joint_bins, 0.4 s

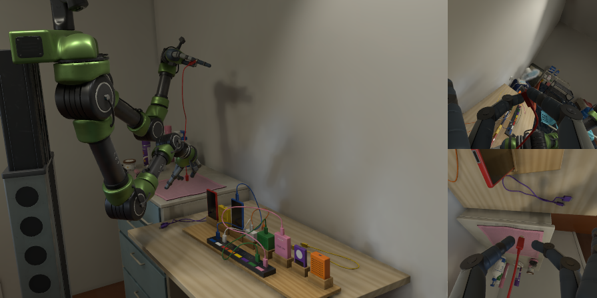R joints -57 17 100 -16 -58 -131, 418 308 206, 7 52 -85, -93 -27 -24, 66, tips 0 -21 145, 12 103 128, -12 22 146. L joints 48 49 103 141 -105 96, 484 373 664, 53 -83 -16, -74 -55 39, 51, tips 0 15 143, 12 -104 128, -12 -2 142. Torso joints 628. Base. Camera 147 -1555 748, 22 95 -23, 97 -23 -5

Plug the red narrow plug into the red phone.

127 134 117 129 133 128 133 128 128 128 128 128 128 128 128 128 128 128 129 128 128 128 73 128 128 128 128 128 128 128 128 128 128 128 128 128
